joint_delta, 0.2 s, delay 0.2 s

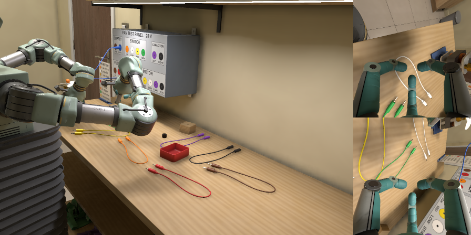R joints 73 38 -48 107 112 -96 63, 554 -88 166, 33 60 -73, 77 28 57, 25, tips 0 -21 133, 17 10 133, -17 10 133. L joints 107 17 -112 104 -134 136 121, 455 179 78, 0 60 -80, 0 80 60, 24, tips 0 20 133, 17 -10 133, -17 -10 133. Torso joints 238. Base. Camera -398 -1107 533, 77 56 -31, 60 -80 5

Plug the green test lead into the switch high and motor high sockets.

R516482462442532523645499t500500500i501500500m500500500 L500500500500500500500501t500500500i500500501m499500500 B500500500
